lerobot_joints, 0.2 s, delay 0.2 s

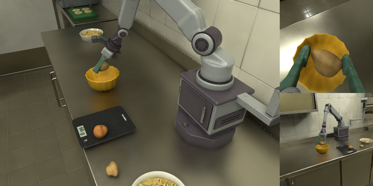R joints 62 50 109 137 16 26, 277 -443 128, 41 -39 -83, -69 -73 0, 72. Camera 519 482 643, -35 -73 -58, -90 44 0
{"j1.pos": 62.4, "j2.pos": 49.5, "j3.pos": 109.3, "j4.pos": 137.1, "j5.pos": 15.6, "j6.pos": 25.8, "grip.pos": 72}

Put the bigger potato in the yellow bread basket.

{"j1.pos": 62.3, "j2.pos": 54.2, "j3.pos": 108.7, "j4.pos": 145.9, "j5.pos": 17.2, "j6.pos": 17.7, "grip.pos": 62}
